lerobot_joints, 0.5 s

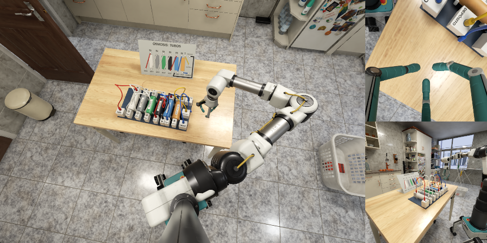R joints 106 84 -118 116 -92 77 -116, 367 -361 146, -2 4 -100, 84 -54 -4, 27, tips 0 -19 200, 18 10 200, -18 10 200. Torso joints 384. Base. Camera 43 -35 1123, 32 -15 -93, -44 -90 0
{"j1.pos": 106.2, "j2.pos": 84.2, "j3.pos": -118.1, "j4.pos": 116.4, "j5.pos": -92.2, "j6.pos": 77.2, "j7.pos": -115.6, "grip.pos": 16, "thumb_x.pos": 0.0, "thumb_y.pos": -19.5, "thumb_z.pos": 199.5, "index_x.pos": 17.5, "index_y.pos": 10.1, "index_z.pos": 199.6, "middle_x.pos": -17.5, "middle_y.pos": 10.2, "middle_z.pos": 199.6, "t1.pos": 383.9, "forward.pos": 0.0, "left.pos": 0.0, "turn_left.pos": 0.0}

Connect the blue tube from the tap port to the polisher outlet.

{"j1.pos": 102.8, "j2.pos": 80.5, "j3.pos": -117.3, "j4.pos": 108.2, "j5.pos": -87.2, "j6.pos": 72.9, "j7.pos": -80.1, "grip.pos": 9, "thumb_x.pos": 0.0, "thumb_y.pos": -17.1, "thumb_z.pos": 199.5, "index_x.pos": 15.2, "index_y.pos": 9.0, "index_z.pos": 199.7, "middle_x.pos": -15.2, "middle_y.pos": 9.0, "middle_z.pos": 199.6, "t1.pos": 384.4, "forward.pos": 0.2, "left.pos": 0.0, "turn_left.pos": 0.0}
